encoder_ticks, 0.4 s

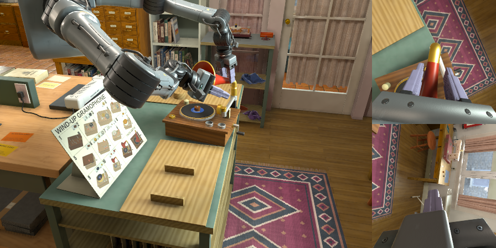R joints 55 70 -95 132 26 -61 -25, 506 -258 345, 88 -2 -47, 47 7 88, 0. L joints 85 -1 -114 33 -66 4 -29, 690 118 246, 23 10 -97, 36 -93 -1, 43. Torso joints 653. Base. Camera 80 -1196 798, 26 84 -49, 96 -29 -1
2671,2841,964,3547,2344,1356,1765,0,3017,2034,755,2429,1300,2089,1715,43,653,0,0,2048

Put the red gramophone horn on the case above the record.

2671,2841,964,3547,2342,1356,1766,0,3061,2077,790,2529,1261,2061,1751,43,653,0,0,2048
